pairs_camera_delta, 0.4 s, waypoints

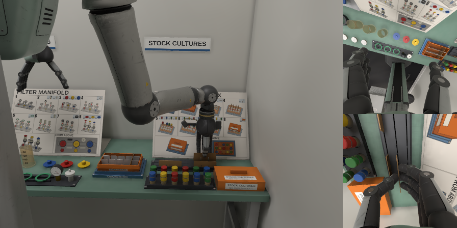R 133 152 1008, -1 95 31, 4 -31 95, 1, tips 0 -11 145, 23 6 147, 0 8 146, -23 6 146. L -465 -105 915, -1 95 31, 98 -5 19, 126, tips 0 76 145, 23 -74 147, 0 -74 147, -23 -74 147. Base. Camera 529, 1 -95 -32

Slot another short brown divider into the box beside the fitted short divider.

R: position x=-32 y=-32 z=-13 rotation rx=-0.1 ry=-0.1 rz=+0.1 grip=-1 thumb thumb_x=+0 thumb_y=+12 thumb_z=-5 index index_x=+0 index_y=-4 index_z=-2 middle middle_x=+0 middle_y=-7 middle_z=-2 ring ring_x=+0 ring_y=-3 ring_z=-2 | L: position x=+0 y=+0 z=+0 rotation rx=+0.1 ry=+0.0 rz=+0.0 | base forward=+0 left=+0 turn_left=+0.0
